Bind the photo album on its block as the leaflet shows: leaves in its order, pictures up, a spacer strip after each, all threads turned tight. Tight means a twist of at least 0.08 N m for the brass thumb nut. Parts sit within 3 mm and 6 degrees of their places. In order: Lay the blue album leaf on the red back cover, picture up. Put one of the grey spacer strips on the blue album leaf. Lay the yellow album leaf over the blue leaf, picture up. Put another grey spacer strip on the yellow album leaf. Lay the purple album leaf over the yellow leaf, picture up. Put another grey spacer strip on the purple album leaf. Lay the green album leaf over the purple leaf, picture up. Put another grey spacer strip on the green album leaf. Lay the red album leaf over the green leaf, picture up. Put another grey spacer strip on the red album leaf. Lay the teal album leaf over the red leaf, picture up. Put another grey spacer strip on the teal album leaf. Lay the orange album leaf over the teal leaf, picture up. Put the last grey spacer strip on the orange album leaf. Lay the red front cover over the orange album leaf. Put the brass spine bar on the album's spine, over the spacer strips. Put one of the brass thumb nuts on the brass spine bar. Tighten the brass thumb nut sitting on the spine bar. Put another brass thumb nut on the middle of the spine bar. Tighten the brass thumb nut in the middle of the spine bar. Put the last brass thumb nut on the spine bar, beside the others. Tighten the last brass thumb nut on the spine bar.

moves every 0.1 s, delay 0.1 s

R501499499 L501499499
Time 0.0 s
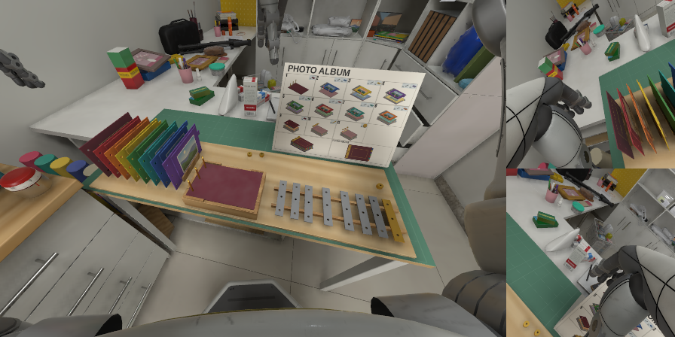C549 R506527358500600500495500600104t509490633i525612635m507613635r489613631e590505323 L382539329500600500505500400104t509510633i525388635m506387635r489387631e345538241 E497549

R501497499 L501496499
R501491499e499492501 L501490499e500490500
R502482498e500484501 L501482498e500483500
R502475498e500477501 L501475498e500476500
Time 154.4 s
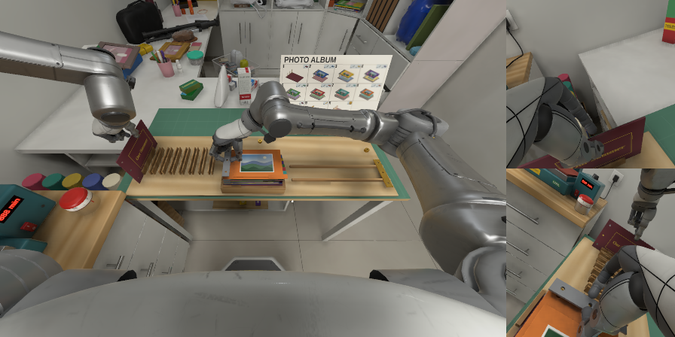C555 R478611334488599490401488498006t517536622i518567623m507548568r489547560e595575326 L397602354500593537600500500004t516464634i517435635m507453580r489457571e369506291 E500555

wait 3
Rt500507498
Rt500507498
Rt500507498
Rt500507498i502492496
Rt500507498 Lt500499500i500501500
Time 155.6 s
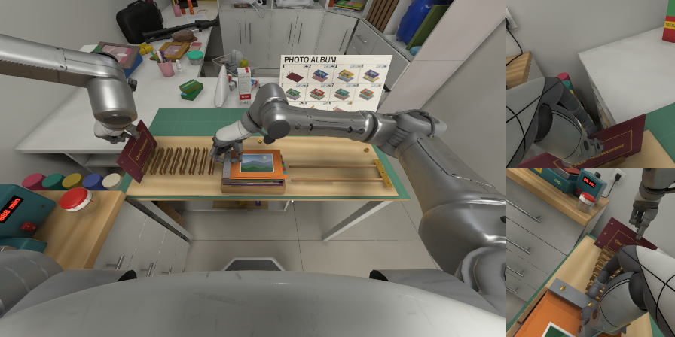C555 R478613334489599490401489497006t517536622i519567623m507548568r489547560e594575326 L397603354500593537600500500000t517461634i517438636m507453580r489457571e370507292 E500555

R501500499t500507498i501491496 Lt501496500i500505500
Rt500508498 Lt501495500i501505500
Rt500509498i501490496 Lt501491496i502510496m500500499r500500499
Rt500509498 Lt502480491i504520490m500500497r500500497
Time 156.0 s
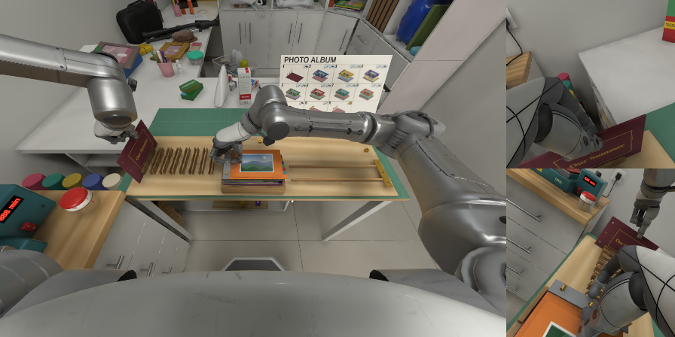C555 R478613334489599490401489497006t517536622i519567623m507548568r489547560e594576326 L397603354500593537600500500000t517458635i517441636m507453580r489457571e370507292 E500555

Rt500508497 Lt504470484i506529483
Rt500507498i501492496 Lt504470486i506528485m500500496r500500497
Rt500503499i501496498 Lt503471486m500500497r500500497
Rt500501500i500498499 L501491498t503472486m500500497r500500497
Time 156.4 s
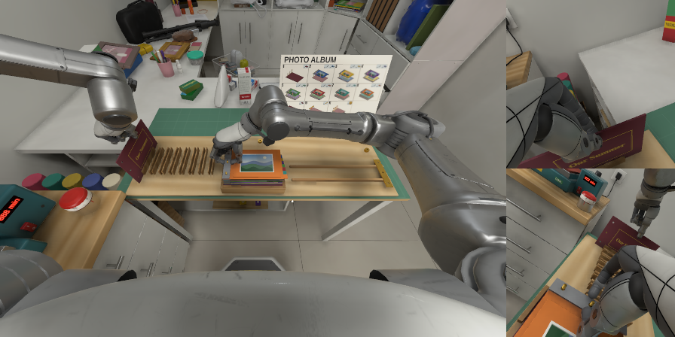C555 R478614334489599490401489497006t517536622i518566624m507548568r489547560e594576326 L397603354500593537600500500000t518456634i518443635m507453577r489457568e370507292 E500555

Rt500499500i500501500 L501481498t503471486m500500497r500500497
R501498499 L501467499t503472486m500500497r500500497
R501497499t500499500 L501456499t503472487m500500497r500499497e497484481
R501493499t500499500i500502500 L501444499t503472486m500500497r500499497e497481477
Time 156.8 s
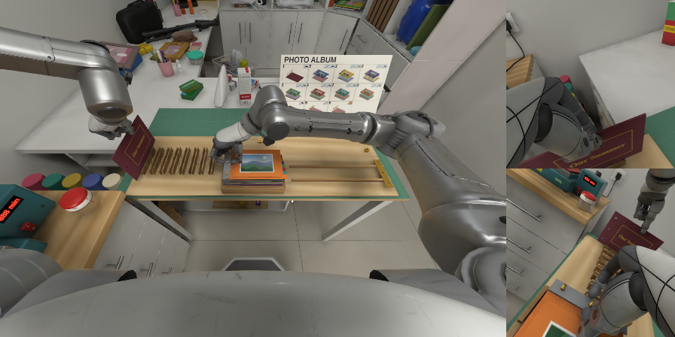C555 R478613334489599490401489497007t517535623i518567623m507548568r489547560e594576326 L397596354500593537600500500000t518456634i518443635m507453573r489456565e368504288 E500555

R501489499t500497500i500503500 L502436499t503472487m500500497
R505478499t500497500m500499504r500498504 L507434499498502499500t503472487m500500497r500499498
R510469499m500499506r500499505 L515438500495505496500t503472487m500499498
R529470499m500500506r500499506 L530457500490511490500t503472487m500499498r500499499
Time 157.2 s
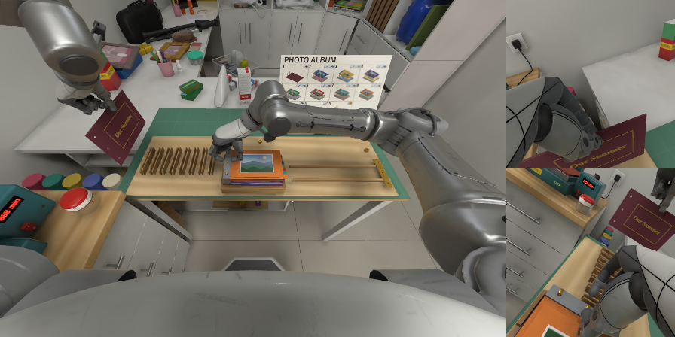C555 R479609334489599490401489497010t517532623i518570624m507548569r489546561e595573326 L398572354501593537600499499000t518455634i518443635m507453570r489455562e366497277 E500555

R552480500500501500500m500500507r500499506 L544479500486516485500t503472486r499498499e507493505
R567491500499502500500m500500506r500499505 L552499501483519482500t503472486e510497515
R571498500498502501500r500498504 L555510501482520481500t503472486
R571502500m499500503 L554517501482520481500t503472487
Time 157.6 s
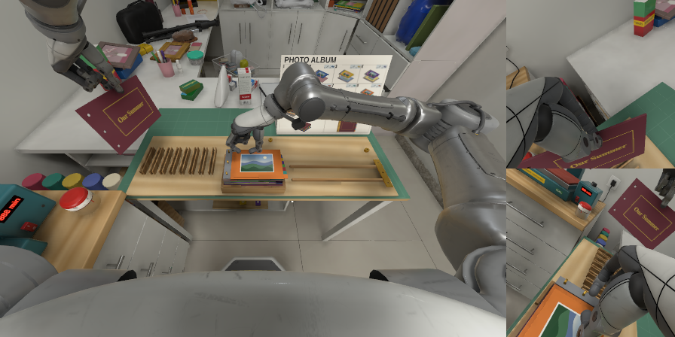C555 R496600334489599490401488499011t516531623i518570624m507547578r489545569e611565320 L414561354524596517596479482000t518455634i518443635m507452568r489453560e369494278 E500555

R570503500499501500500r500499502e550484455 L553519501482519480500t503472487
R570504500499502500500 L553520501482519480500t503472487i506529485
R570505500 L554521500482519480500t503472487
R571506500498501500500 L555521500483520480500t503472487e519522541
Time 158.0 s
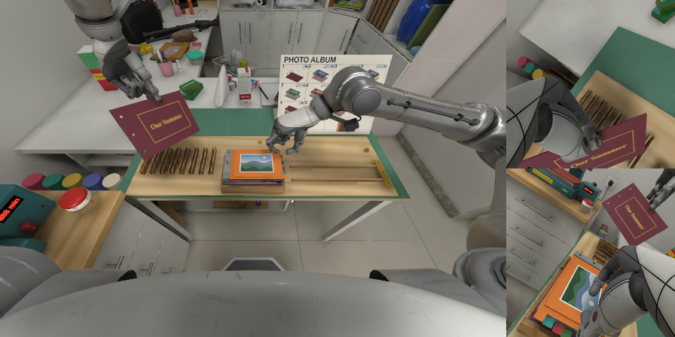C555 R524601335487599490401487501011t516531623i518570624m506547580r489543571e633560300 L437568353548586483579449467000t518455634i518443635m507452568r488453560e373498290 E500555

R570507500 L556522501483519479500t503472487e523526543
R570509500499501499500 L555522501482519480500t503472487
R570511500499501499500 L556523501482519480500t503472486
R569512501 L556523500482519480500t503472486
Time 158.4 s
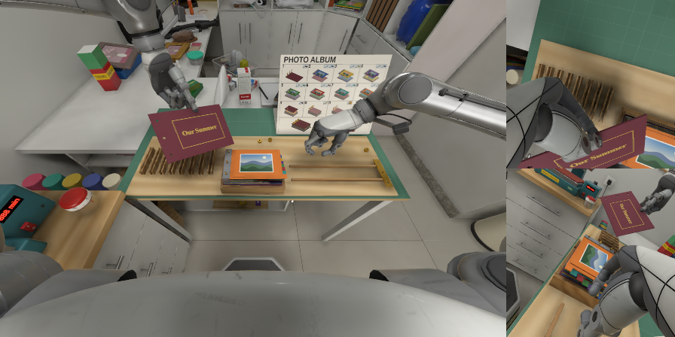C555 R553604335486598489401486503011t516531623i518570624m506547580r489543572e645553280 L460575352559563449552422465000t518456634i518443635m507452568r488453560e382507307 E500555

R568514500e510488473 L557524499482518480500t503472487e540550545
R568515500e507489478 L557526499482518480500t503472487e547553542
R569515500e505493482 L558530499482518480500t503472487e555558539
R569516499e504499487 L551533498484516482500t503472487
